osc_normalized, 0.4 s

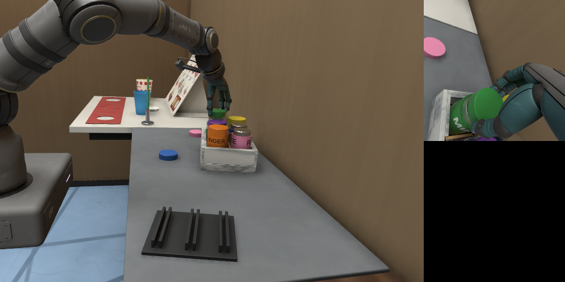R 560 236 123, -1 0 -100, 76 65 0, 44, tips 13 10 105, 18 66 105, 3 66 105. Base. Camera 333 -606 293, 24 93 -29, 97 -23 7

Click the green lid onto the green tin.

[-0.006, 0.012, -0.016, -0.008, -0.001, 0.000, 0.27, 0.000, 0.000, 0.000, 0.000, 0.000, 0.000, 0.000, 0.000, 0.000, 0.000, 0.000, 0.000]
